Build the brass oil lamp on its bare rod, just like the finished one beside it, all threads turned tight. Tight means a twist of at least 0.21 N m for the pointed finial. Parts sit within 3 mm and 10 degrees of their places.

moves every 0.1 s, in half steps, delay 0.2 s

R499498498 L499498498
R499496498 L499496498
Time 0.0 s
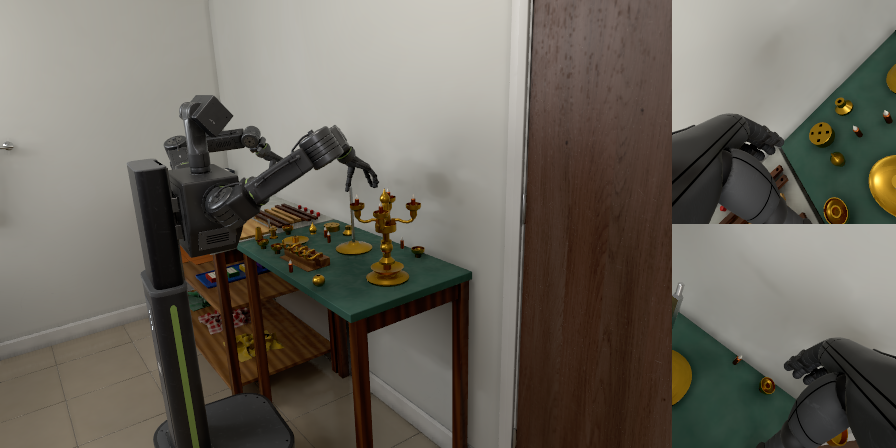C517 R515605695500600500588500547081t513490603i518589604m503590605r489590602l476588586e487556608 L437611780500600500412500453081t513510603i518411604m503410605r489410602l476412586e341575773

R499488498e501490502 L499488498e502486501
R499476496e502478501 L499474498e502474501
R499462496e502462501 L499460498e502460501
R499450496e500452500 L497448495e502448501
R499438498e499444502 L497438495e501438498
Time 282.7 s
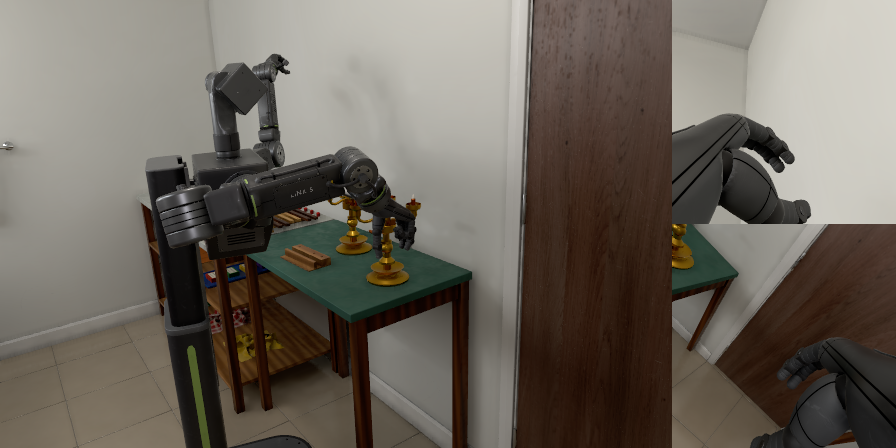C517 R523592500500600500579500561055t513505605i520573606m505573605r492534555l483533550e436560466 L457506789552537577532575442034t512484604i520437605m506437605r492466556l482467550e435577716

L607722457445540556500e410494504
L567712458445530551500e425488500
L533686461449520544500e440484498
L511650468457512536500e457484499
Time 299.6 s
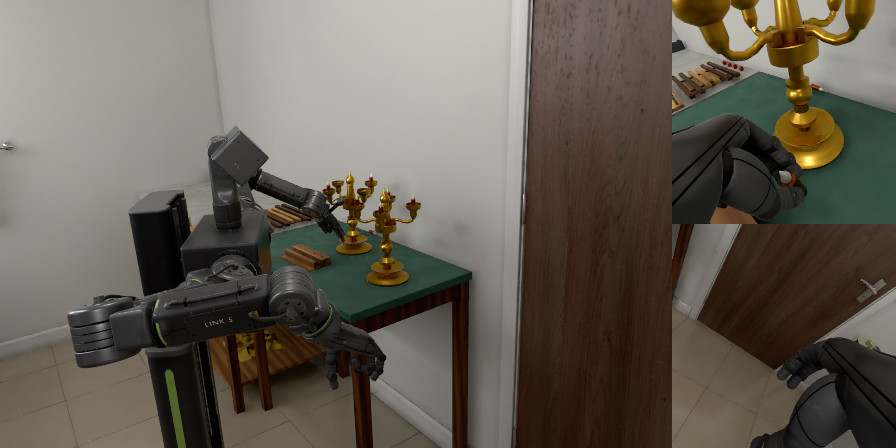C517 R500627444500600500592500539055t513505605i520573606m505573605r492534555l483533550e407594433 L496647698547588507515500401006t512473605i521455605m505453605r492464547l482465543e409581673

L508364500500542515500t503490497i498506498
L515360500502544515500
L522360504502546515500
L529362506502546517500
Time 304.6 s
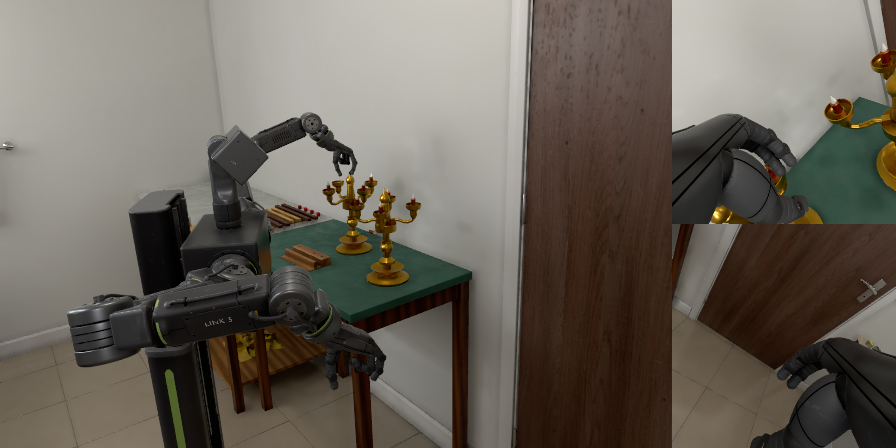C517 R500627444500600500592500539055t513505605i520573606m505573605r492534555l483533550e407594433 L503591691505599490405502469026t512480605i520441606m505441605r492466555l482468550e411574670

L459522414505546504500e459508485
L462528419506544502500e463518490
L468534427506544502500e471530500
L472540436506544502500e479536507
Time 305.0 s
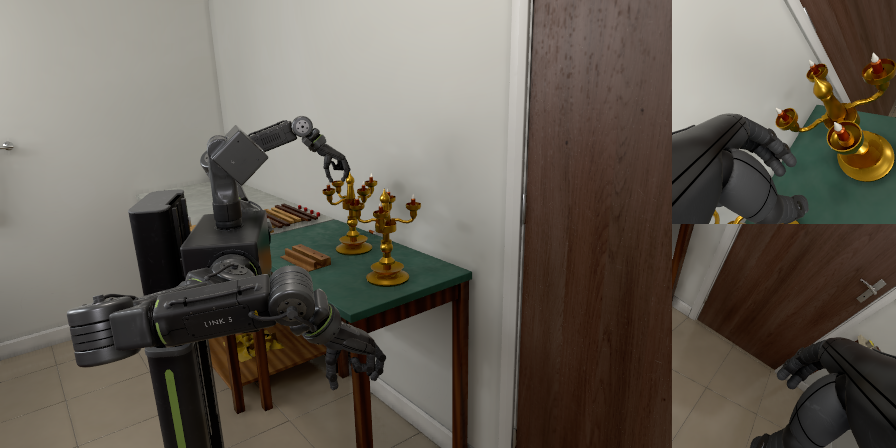C517 R500627444500600500592500539055t513505605i520573606m505573605r492534555l483533550e407594433 L495593677502600494400501494026t512480605i520441606m505441605r492466555l482468550e403575667

L479546447506544502500e489536511
L485548456506542502500
L492544469504536499500
L495538480504530499500
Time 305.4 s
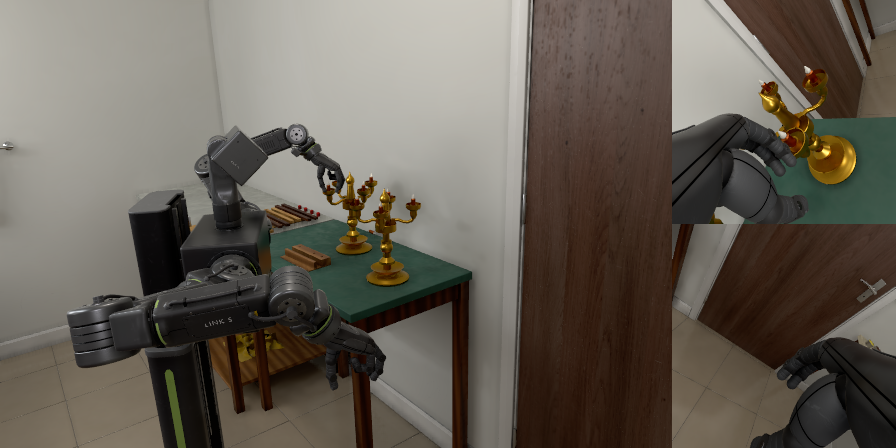C517 R500627443500600500592500539055t513505605i520573606m505573605r492534555l483533550e407594433 L490600666500600497402500519026t512480605i520441606m505441605r492466555l482468550e399580668

L499524489
hold
hold
hold
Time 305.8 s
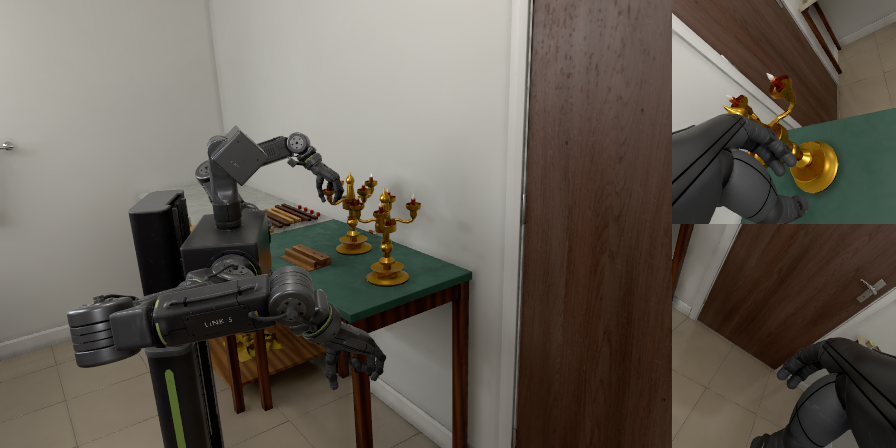C517 R500627443500600500592500539055t513505605i520573606m505573605r492534555l483533550e407594433 L489606662500600500407500537026t512480605i520441606m505441605r492466555l482468550e398584670

hold
hold
hold
L501502502
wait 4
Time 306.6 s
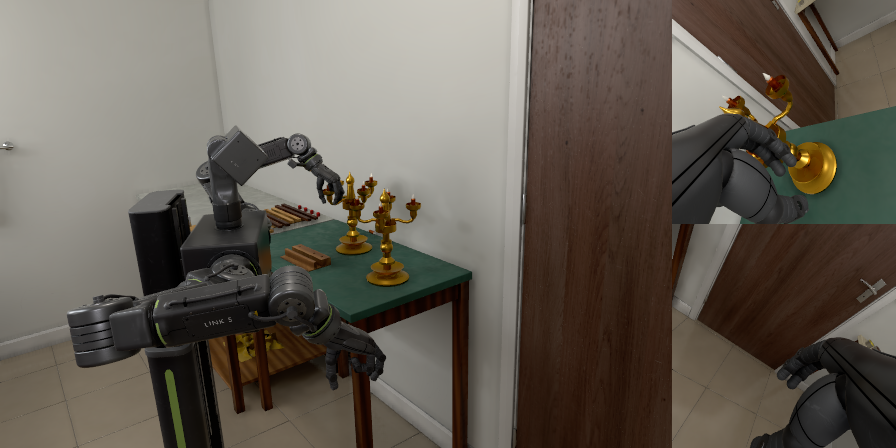C517 R500627443500600500592500539055t513505605i520573606m505573605r492534555l483533550e407594433 L490607662500600500407500538026t512480605i520441606m505441605r492466555l482468550e399585670

R500496500 L500496500
R500486500e500490500 L500488500e500488500
R500472500e500474500 L500472500e500472500
R500456500e500460500 L500456500e500458500
R500442500e501452498 L498442499e504450501
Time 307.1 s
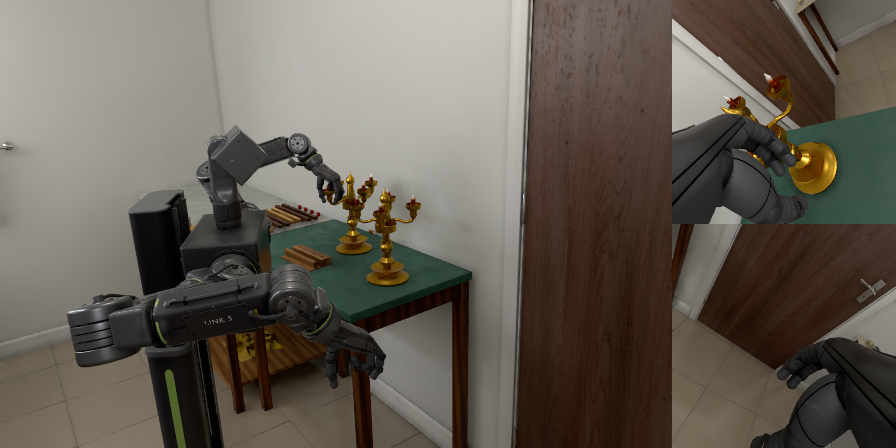C517 R500625443500600500592500539055t513505605i520573606m505573605r492534555l483533550e407594433 L490606662500600500407500538026t512480605i520441606m505441605r492466555l482468550e399584670

R500438500e500448500 L498438499e502446501
R500442500e500448500 L500442500e502446501
R500446500e500448500 L500446500e502448501
R500450500e500450500 L500450500e500450500
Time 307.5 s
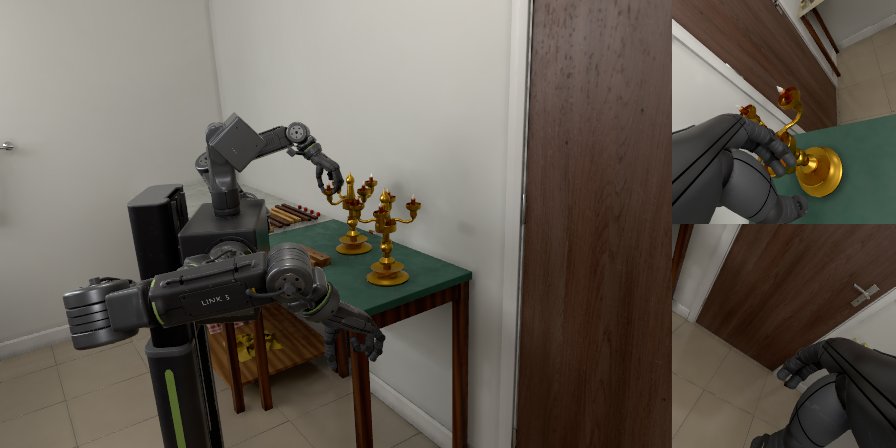C517 R500616443500600500592500539055t513505605i520573606m505573605r492534555l483533550e407586433 L490596662500600500407500538026t512480605i520441606m505441605r492466555l482468550e399577670

R500450500e500450500 L500450500e500450500
R499452502e500450500 L500452500e500450500
R499450502e498450499 L500452500e500450500
R500448500e500448500 L500448500e500450500
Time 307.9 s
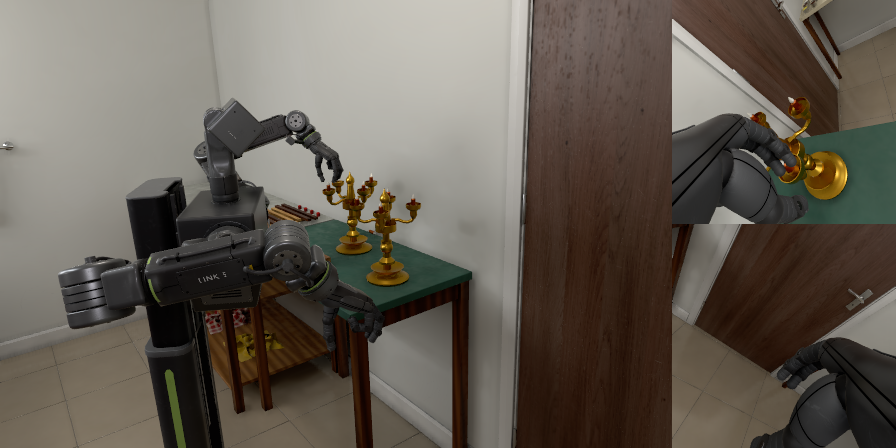C517 R500608443500600500592500539055t513505605i520573606m505573605r492534555l483533550e407578433 L490588662500600500407500538026t512480605i520441606m505441605r492466555l482468550e399568670

R498450499e500450500 L500450500e500450500
R498450499e500450500 L500448500e500450500
R500450500e500450500 L500450500e500450500
R500454500e500450500 L498454499e500452500
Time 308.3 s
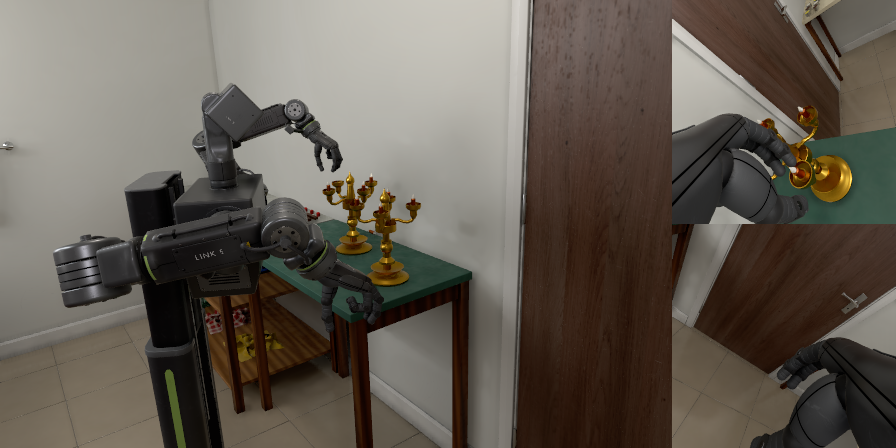C517 R500599443500600500592500539055t513505605i520573606m505573605r492534555l483533550e407569433 L490580662500600500407500538026t512480605i520441606m505441605r492466555l482468550e399560670

R500462500e498450499 L498464499e496452499
L500478500e496466499
L499490502
hold
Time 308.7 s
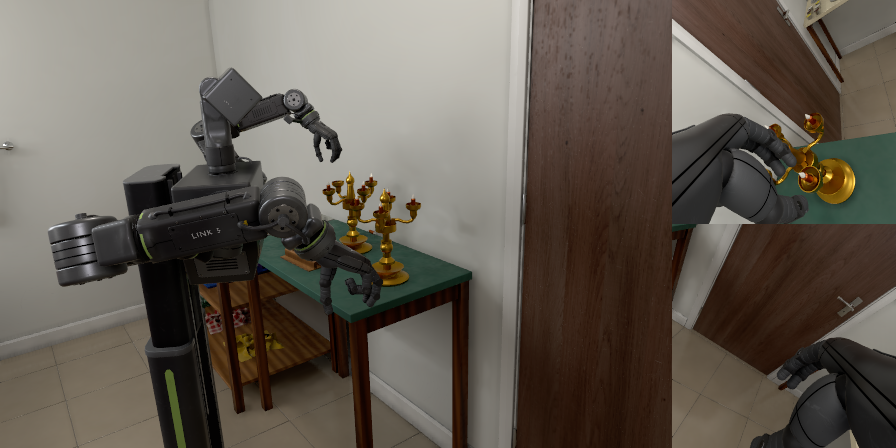C517 R500592444500600500592500539055t513505605i520573606m505573605r492534555l483533550e407561433 L490572661500600500407500538026t512480605i520441606m505441605r492466555l482468550e399552670

hold
L500498500
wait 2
B500501501
B500507504
B500515509
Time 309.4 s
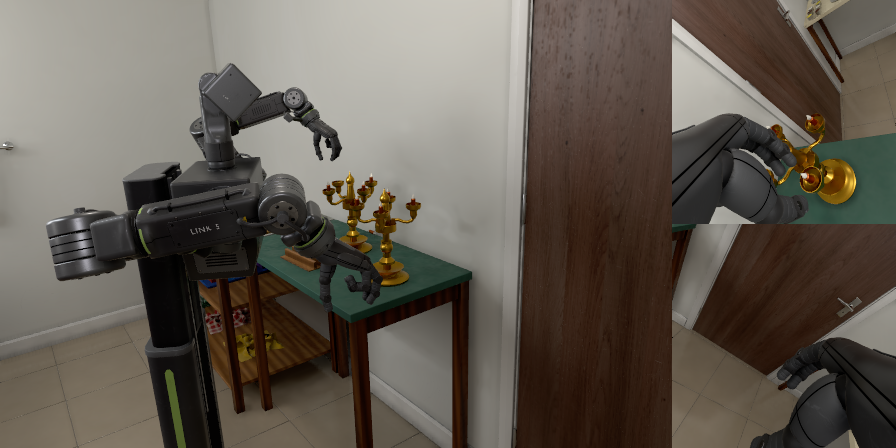C517 R500592443500600500592500539055t513505605i520573606m505573605r492534555l483533550e407559433 L490572662500600500407500538026t512480605i520441606m505441605r492466555l482468550e399550670

B500524515
B501532520
B501539524
B500546528
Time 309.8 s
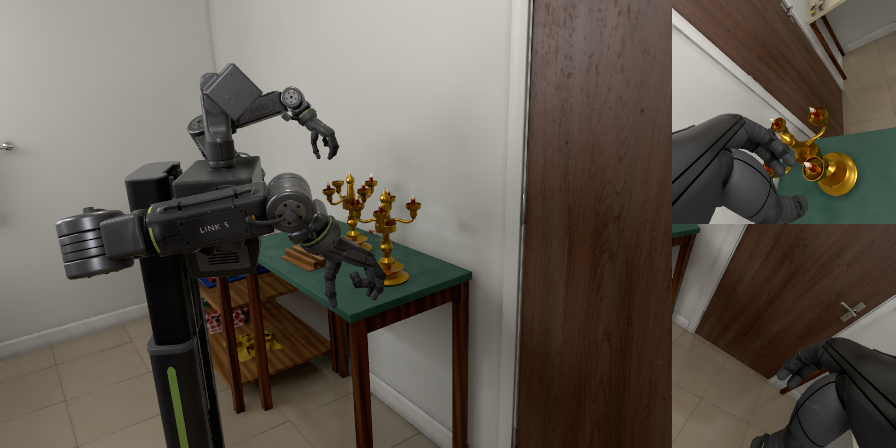C517 R503592450500600500591500541055t513505605i520573606m505573605r492534555l483533550e410559439 L487571668500600501406500535026t512480605i520441606m505441605r492466555l482468550e395550675

B500552532
B500557535
B500561538
B499565540
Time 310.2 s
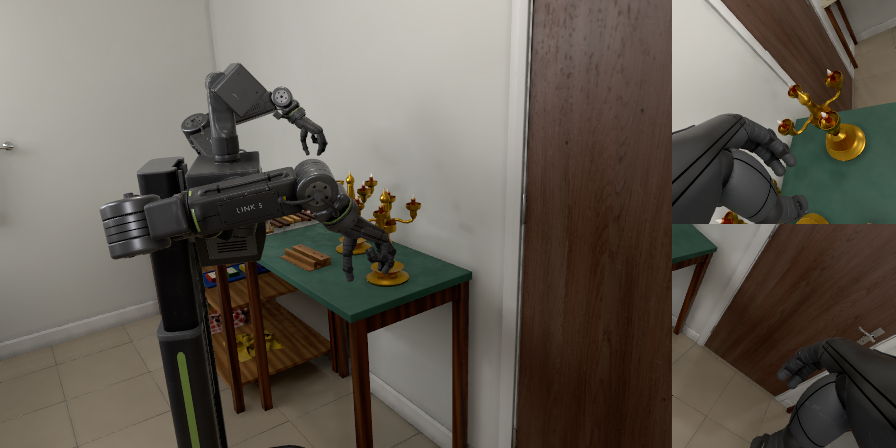C517 R510592477500600500588500548055t513505605i520573606m505573605r492534555l483533550e418559458 L476572693500600501404500527026t512480605i520441606m505441605r492466555l482468550e384550692

B499568542
B499569542
B500569543
B500568542
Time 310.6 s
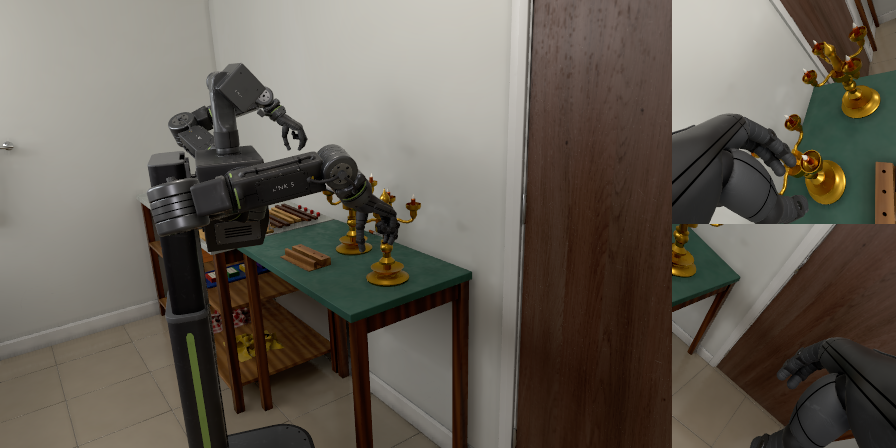C517 R516592516500600500581500558055t513505605i520573606m505573605r492534555l483533550e427559486 L457572727500600500401500516026t512480605i520441606m505441605r492466555l482468550e366550714

B499566541
B499564539
B500560537
B500555534
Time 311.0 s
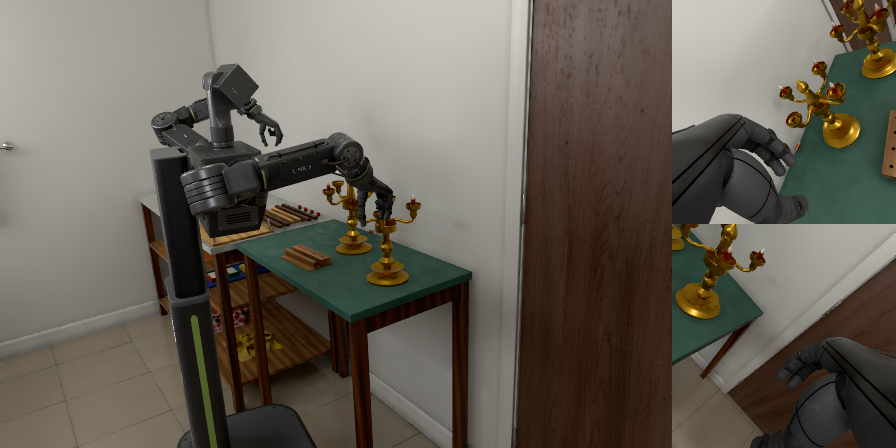C517 R518592559500600500573500568055t513505605i520573606m505573605r492534555l483533550e433559516 L433572760500600500400500503026t512480605i520441606m505441605r492466555l482468550e344550736

B500550531
B500543527
B500536523
B500528518
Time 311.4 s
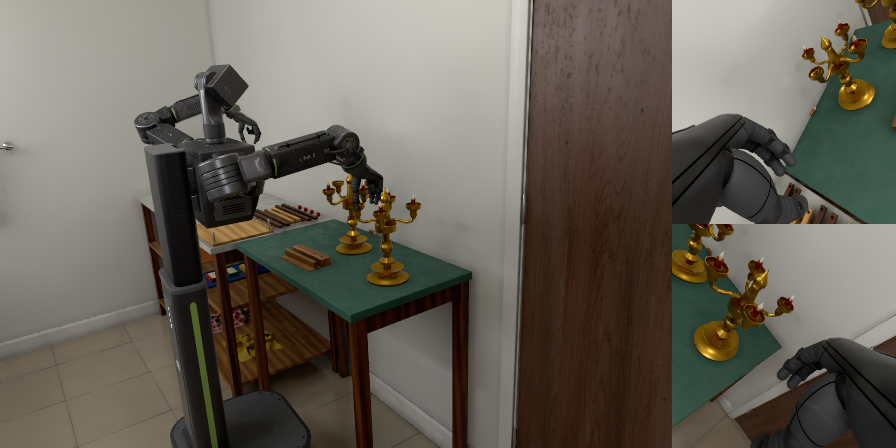C517 R514591593500600500566500575055t513505605i520573606m505573605r492534555l483533550e436559542 L409572785500600500400500493026t512480605i520441606m505441605r492466555l482468550e324550751

B500521513
B500512507
hold
hold
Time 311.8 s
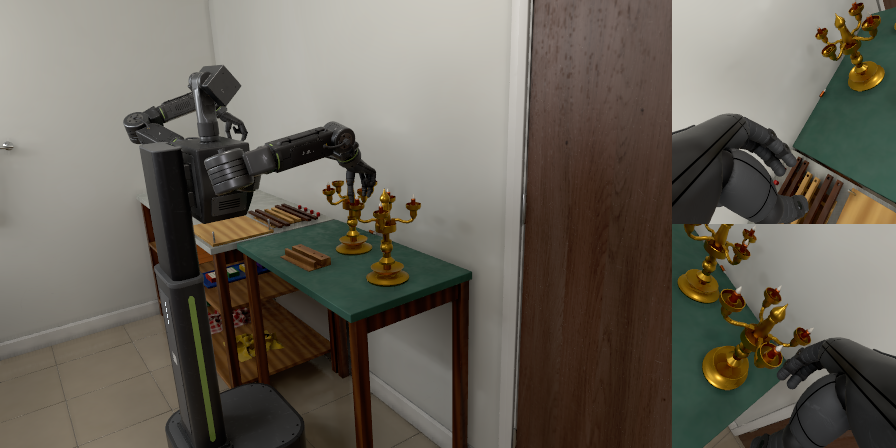C517 R511591612500600500561500579055t513505605i520573606m505573605r492534555l483533550e436559556 L395572796500600500401500487026t512480605i520441606m505441605r492466555l482468550e312550758

B500500500
Lt500501500i499498500m500501499
Lt500509501i498489501m499511492
Lt501520501i497478501m499518479
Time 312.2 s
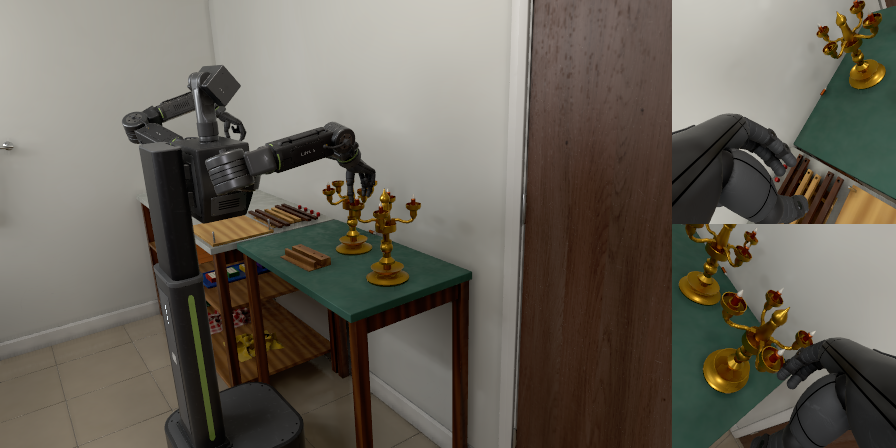C517 R512592612500600500561500579055t513505605i520573606m505573605r492534555l483533550e435559557 L394572796500600500401500487026t512480605i520441606m505441605r492466555l482468550e311550759

Lt501526499i496475499m500520465
Lt501522498i495481497m501511467
Li495491497m501503480
Lm501500492
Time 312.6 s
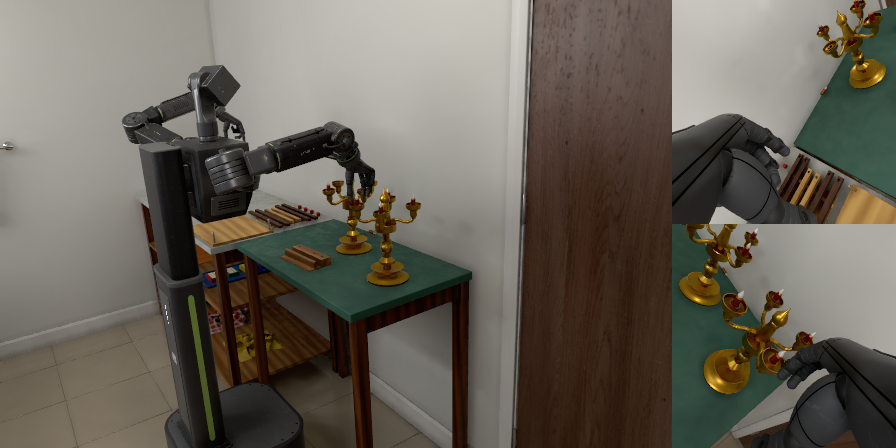C517 R511592613500600500561500579055t513505605i520573606m505573605r492534555l483533550e435559557 L394572797500600500401500487045t513498606i517420607m504460583r492466555l482468550e311550759

Li499498499
Lm500500499
Lt499496501i500501500
L516510496502504501500t500491501i500506501
L536526491506510500500i500508501
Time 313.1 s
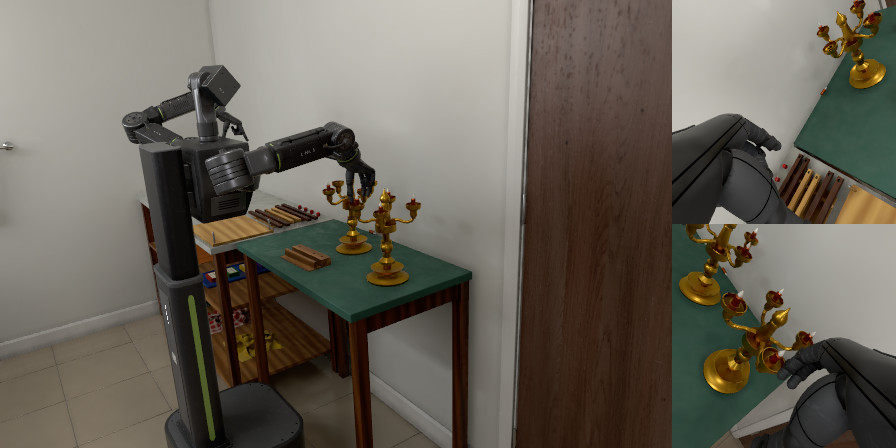C517 R511592613500600500561500579055t513505605i520573606m505573605r492534555l483533550e435559557 L394572797500600500401500487059t513510603i513413604m506463563r492466555l482468550e311550759

L564548486512518501500t500494500i500502499
L586564482516522500500t500495500i500498499
L599574477518526501500t500496500i500496498
L606578475521528499500i500496498
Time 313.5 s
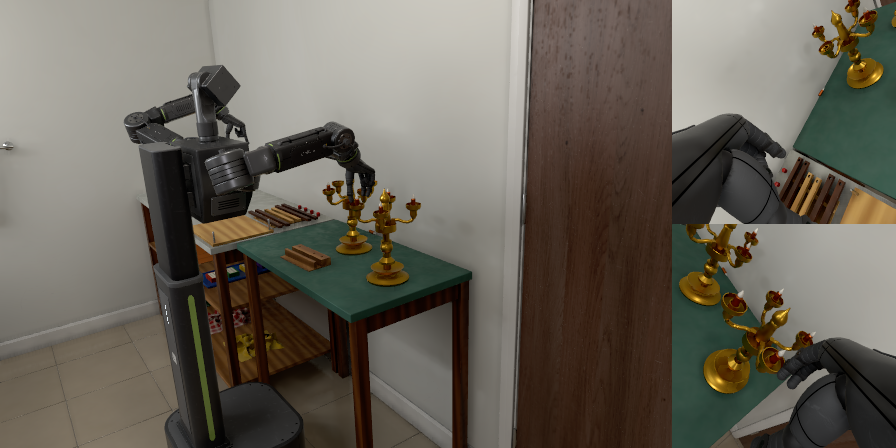C517 R511592612500600500561500579055t513505605i520573606m505573605r492534555l483533550e435559557 L399575796500600503400500491045t513501604i513424607m505463563r492466555l482468550e312550762

L609580474521530498500i500496498
L609580474520530495500t500498500i500493498
L609580474520530495500t500493501i500499500m500500498r500500499l501499499
L609580474520530495500t499500500i500495498m500500499r499500500
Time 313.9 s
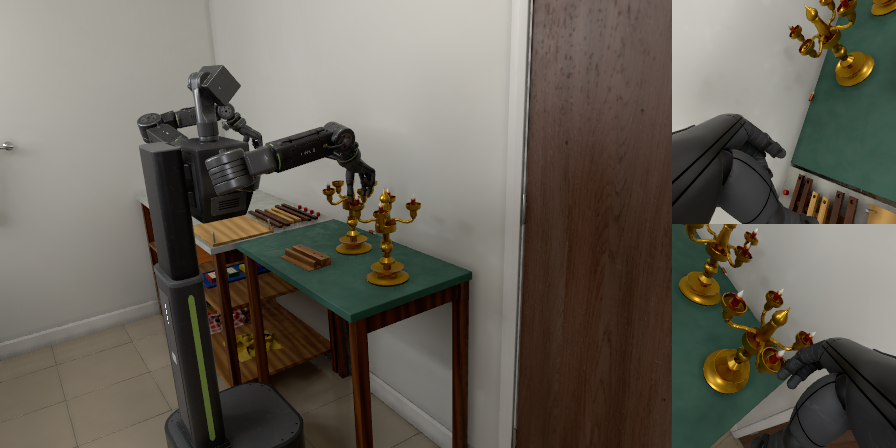C517 R511592613500600500561500579055t513505605i520573606m505573605r492534555l483533550e435559557 L416588793500599514400499506042t513498604i513423607m505463563r492466555l482468550e321553774

L609580474521530493500i500498499m500500501
L608580476521530493500i500498499m500500501r500500501
L608578476521528491500i500498499l500500501
L607578473521528491500i499497498
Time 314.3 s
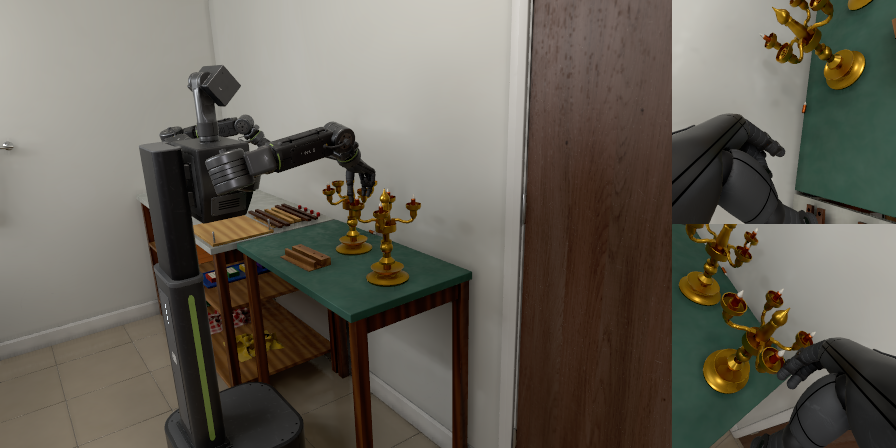C517 R511592613500600500561500579055t513505605i520573606m505573605r492534555l483533550e435559557 L434601789505597525403499524041t513496605i513421607m505463562r491466555l482467550e337571789

L607580473519528491500i500496498
L607580473519530491500t501497500i500494499
L607580473520530489500t501492500i500499500m500500498r500500498l500500498
L606580475520530489500t501490500i500503500m500500497
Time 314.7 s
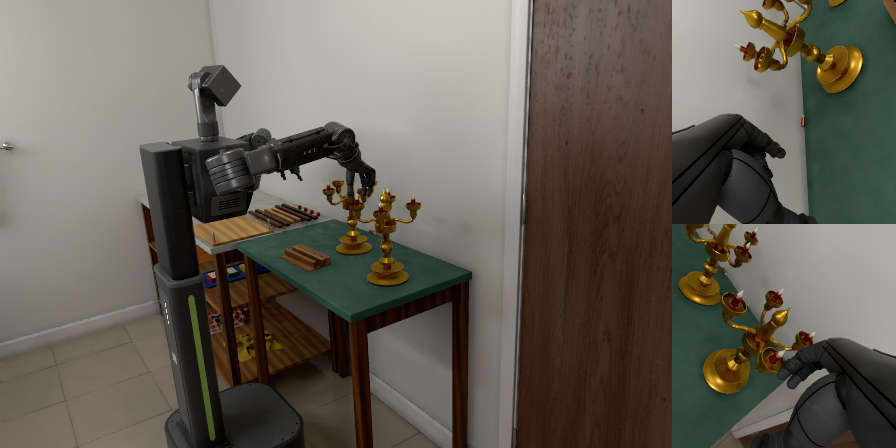C517 R512592613500600500561500579055t513505605i520573606m505573605r492534555l483533550e435559557 L452614786514593534408500539041t512497604i513423607m505463562r492466556l482467550e355594794

L604582475520530489500t500503500i500497499m500500501r500501500l500501500
L604582475518530486500i500497498m500500502r500500501
L604582476518530486500i500498499m500500502l500500501
L604582476518530486500i500502499
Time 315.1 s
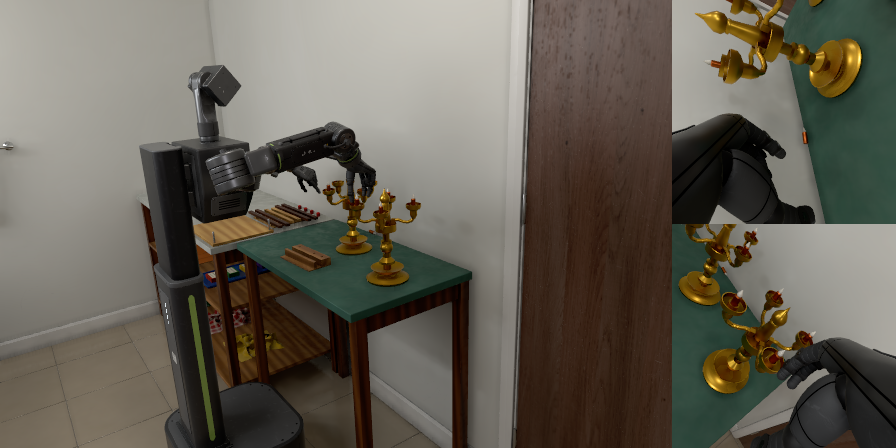C517 R512592613500600500561500579055t513505605i520573606m505573605r492534555l483533550e435559557 L470628782525588540416500554034t513490605i513423607m505463561r492466554l482467549e371607791

L604582476516530486500i500504500
L604580476517530484500t500496500m500500499
L603582478515530483500t500499500i500501500m499500500
L603582478515530483500t500501500i500501500m499500500
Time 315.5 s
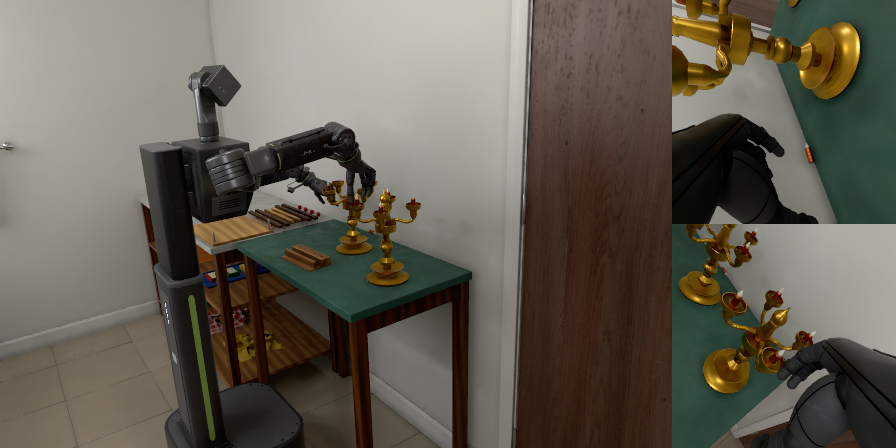C517 R512592613500600500561500579055t513505605i520573606m505573605r492534555l483533550e435559557 L488641778538582542426500568042t513497604i513422605m505463563r492466555l482467550e384616786

L603580480513528483500t500502500m500500501
L601578480514528481500m501500500
L590570483513524483500
L574558487510520486500
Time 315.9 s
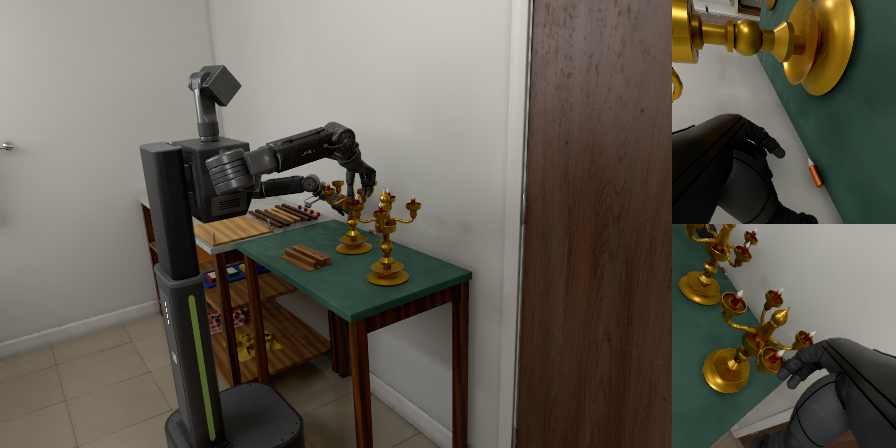C517 R512592613500600500561500579055t513505605i520573606m505573605r492534555l483533550e435559557 L506654774552575541439500579040t513497604i513424605m505463562r492466555l482467550e397620779

L548538490507514489500
L524520496
hold
hold
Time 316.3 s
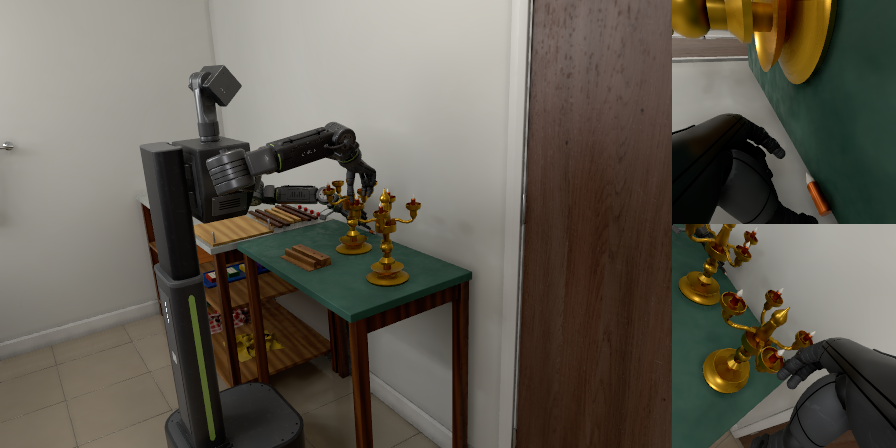C517 R512592612500600500561500579055t513505605i520573606m505573605r492534555l483533550e435559557 L519664772562569538449500586041t513497604i513424605m506463562r492466555l482467550e410621771

hold
hold
L512512509
L522522516
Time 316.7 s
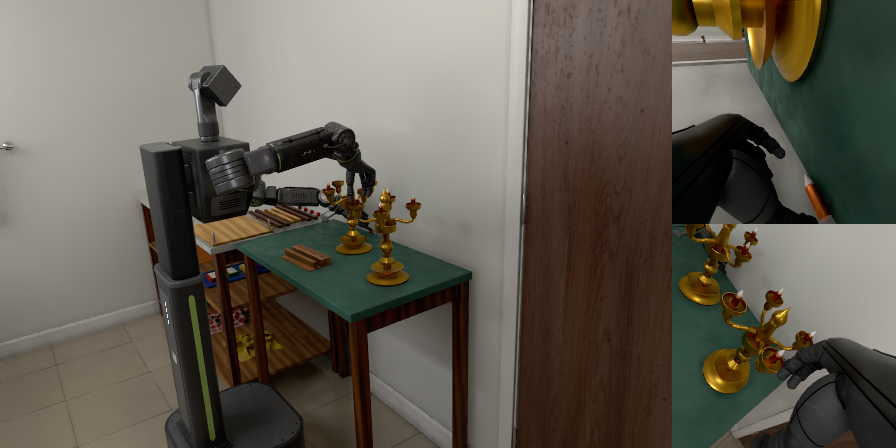C517 R512592613500600500561500579055t513505605i520573606m505573605r492534555l483533550e435559557 L522666771564567537451500587041t513497604i513424605m506463562r492466555l482467550e411621770

L526528519
L524526517500502500500
L519522514
L514516510
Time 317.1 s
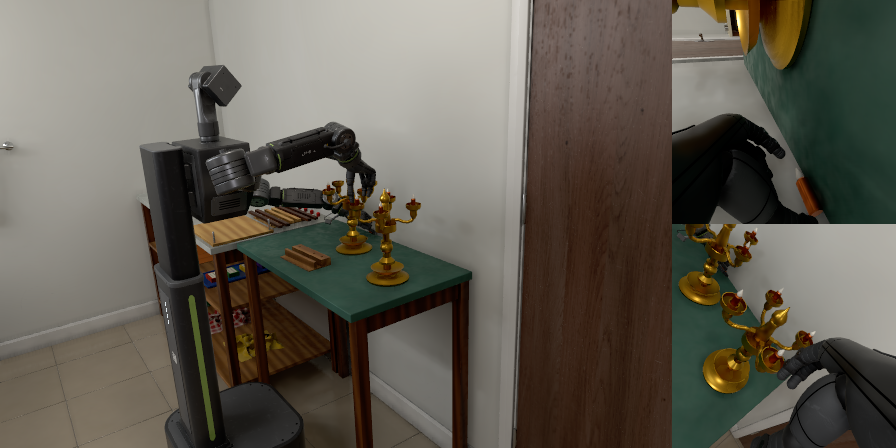C517 R512592612500600500561500579055t513505605i520573606m505573605r492534555l483533550e435559557 L525669774565567537451500587041t513497604i513424605m506463562r492466555l482467550e415621767

L507510506
hold
hold
hold
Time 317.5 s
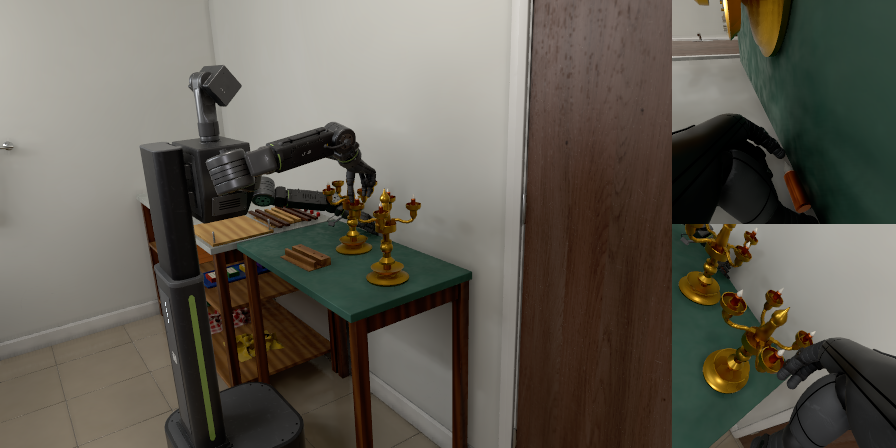C517 R512592612500600500561500579055t513505605i520573606m505573605r492534555l483533550e435559557 L528672775565567536451500587041t513497604i513424605m506463562r492466555l482467550e421619762

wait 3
L496496499
hold
hold
L496498501
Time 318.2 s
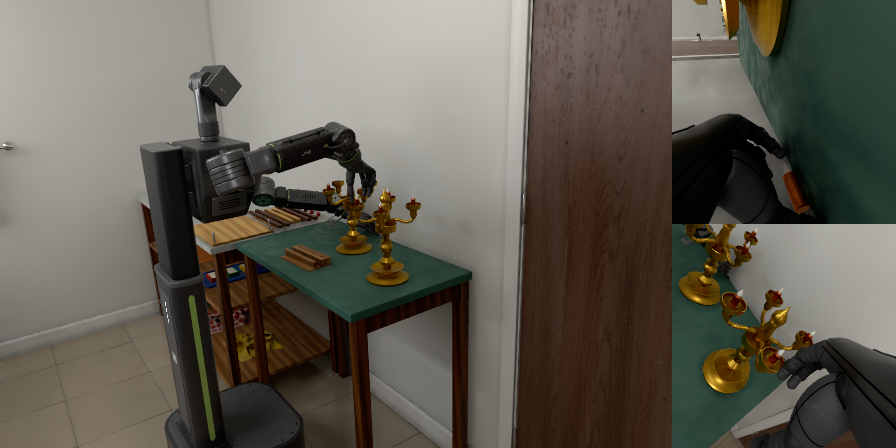C517 R512592612500600500561500579055t513505605i520573606m505573605r492534555l483533550e435559557 L528672775565567536451500587041t513497604i513424605m506463562r492466555l482467550e422619762

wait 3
Lt500496500i500504500
hold
Lt500496500i500504500
Lt500496500i500505500
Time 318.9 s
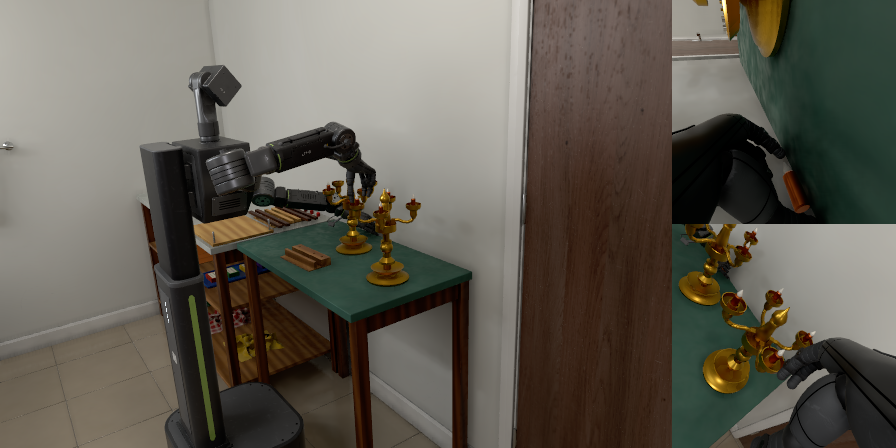C517 R512592612500600500561500579055t513505605i520573606m505573605r492534555l483533550e435559557 L528672775565567536451500587040t513496605i513425605m506463562r492466555l482467550e421619762

hold
Lt500497500i500505500
Lt500496500i500505500
Lt500496500i500505500
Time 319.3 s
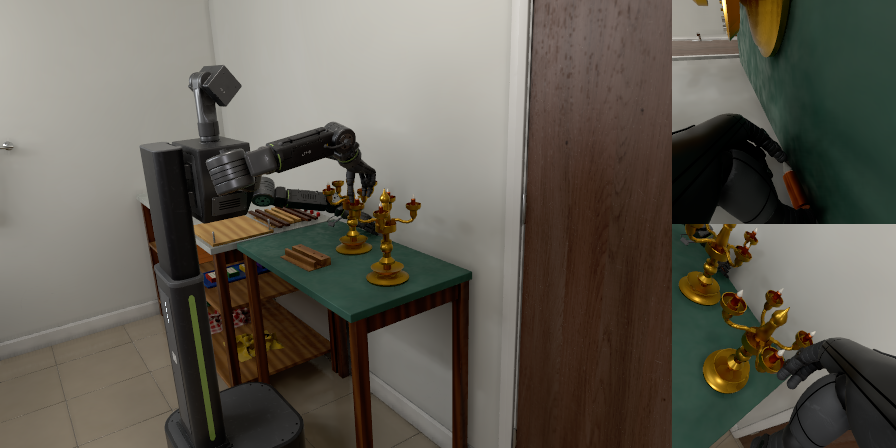C517 R512592612500600500561500579055t513505605i520573606m505573605r492534555l483533550e435559557 L528672775565567536451500587032t513491604i513431605m506463562r492466555l482467550e421619762

Lt500497500i500502500
Lm500500498r500500499l500500499
Lr500500498l500500498
Lt500496500i500504500m500500498
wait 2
L492496498
L487496494
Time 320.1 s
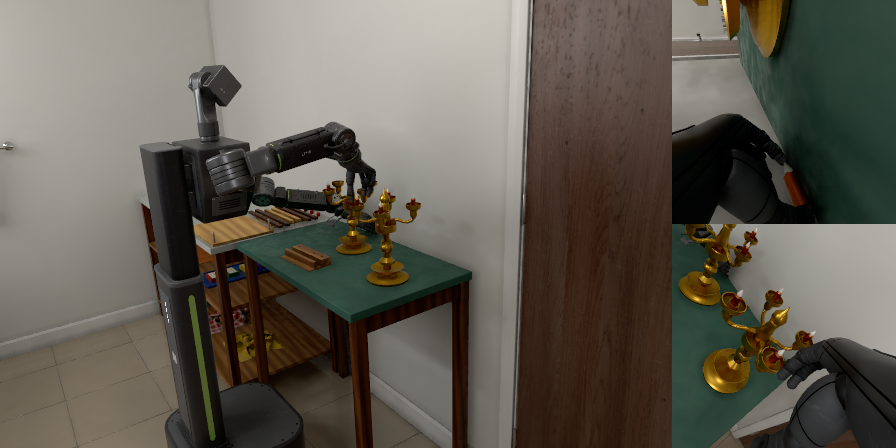C517 R512592612500600500561500579055t513505605i520573606m505573605r492534555l483533550e435559557 L528672775565567536451500587029t513490605i512433606m506463560r492466553l482467548e421619762

L479496492
L475496491
L471496492
L469498492
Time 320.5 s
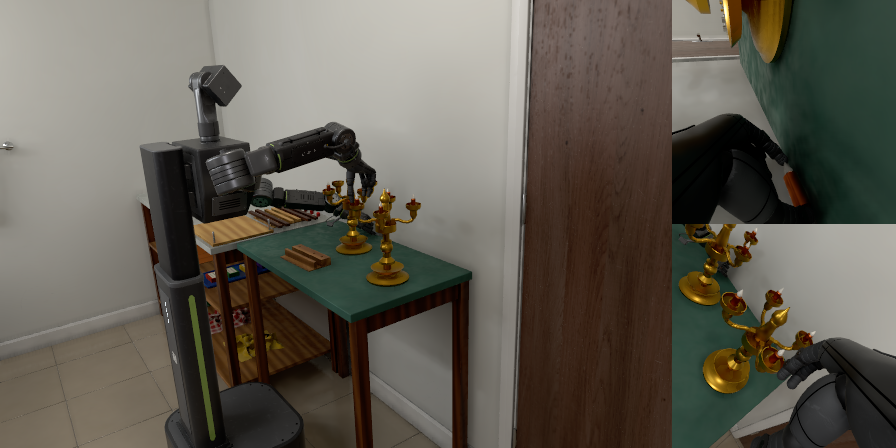C517 R512592612500600500561500579055t513505605i520573606m505573605r492534555l483533550e435559557 L526672775565567536451500587029t513490605i512433606m506463560r492466553l482467548e419621763

L469496494
L467498493e465504524
L467498493e466504524
L469498492
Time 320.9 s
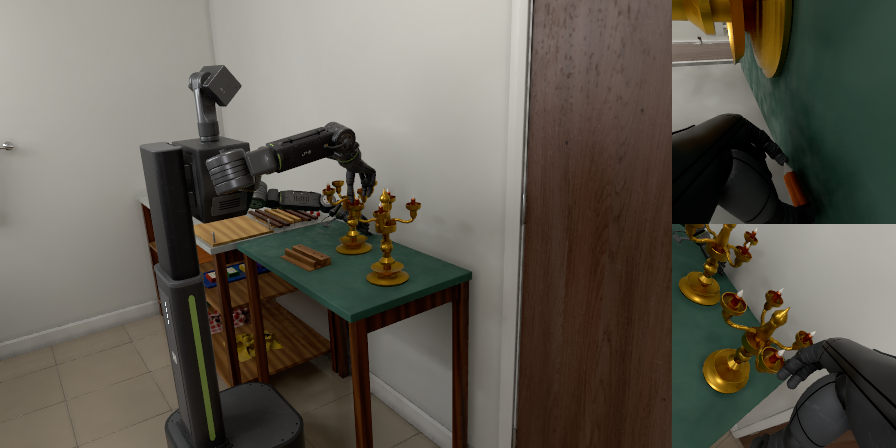C517 R512592612500600500561500579055t513505605i520573606m505573605r492534555l483533550e435559557 L521671773565567537451499587029t513490605i512433606m506463560r492466553l482467548e413623767

L477498494
hold
hold
hold
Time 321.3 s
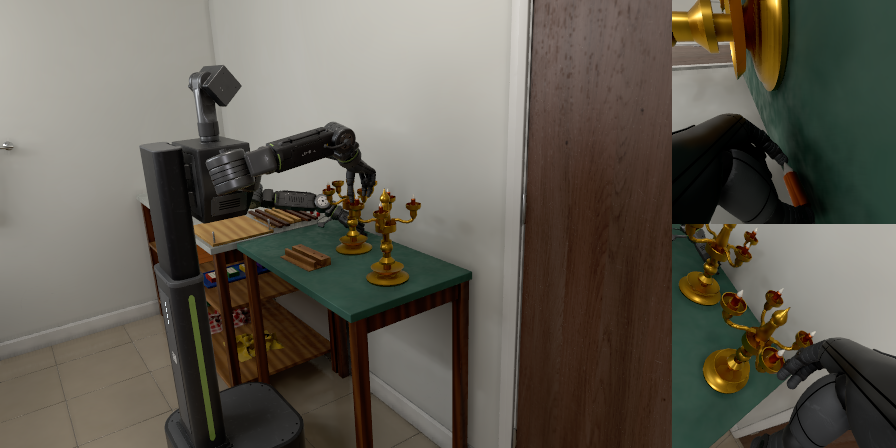C517 R512592613500600500561500579055t513505605i520573606m505573605r492534555l483533550e435559557 L517671772565567536451500587029t513490605i512433606m506463560r492466553l482467548e407624770

hold
L478498504
L459498507
L441498511
L435498511
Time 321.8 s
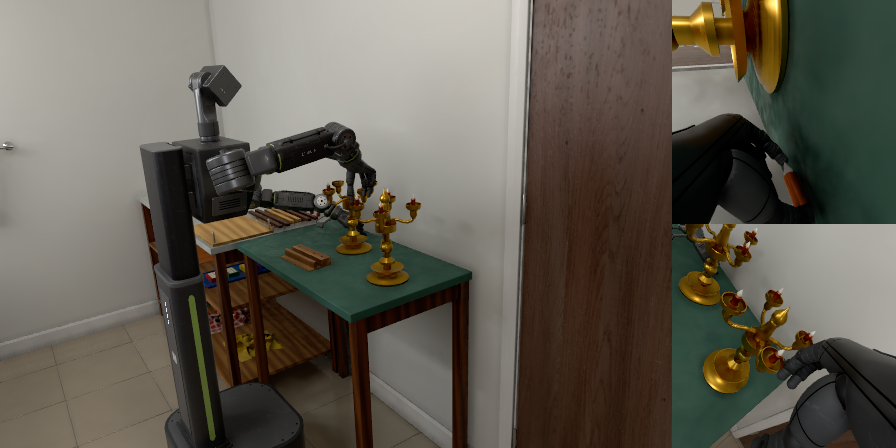C517 R512592612500600500561500579055t513505605i520573606m505573605r492534555l483533550e435559557 L515671772565567536451499587029t513490605i512433606m506463560r492466553l482467548e406624771

L435498511
L435500511
L437498512
L435500511
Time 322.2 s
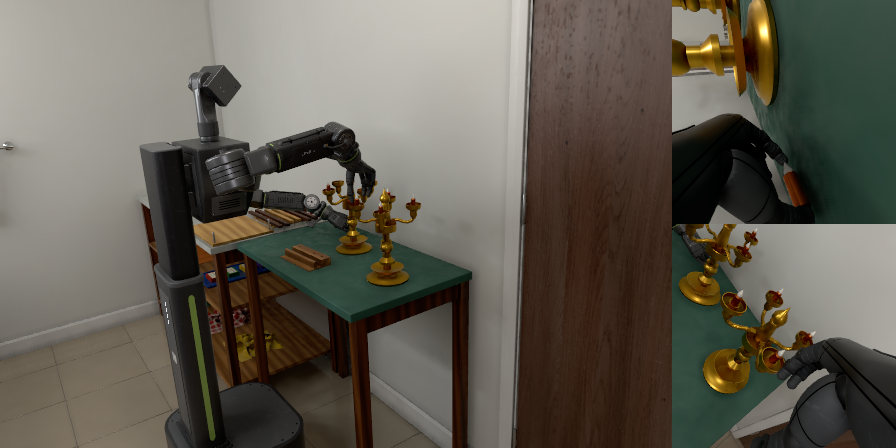C517 R512592613500600500561500579055t513505605i520573606m505573605r492534555l483533550e435559557 L505671774565567537451500587029t513490605i512433606m506463560r492466553l482467548e396625776

L435498511
L434498513
L434500513
L435500511
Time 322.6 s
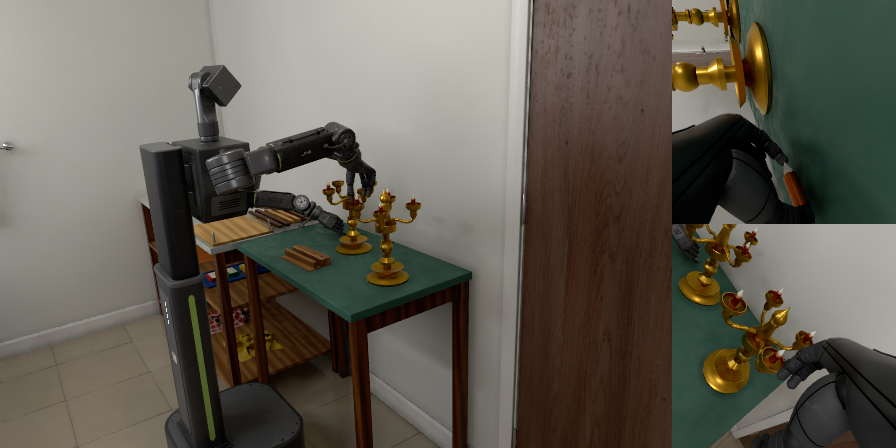C517 R512592613500600500561500579055t513505605i520573606m505573605r492534555l483533550e435559557 L495671776565567537451500587029t513490605i512433606m506463560r492466553l482467548e386624779

L435500511
L437500510
L445500510
L458502509
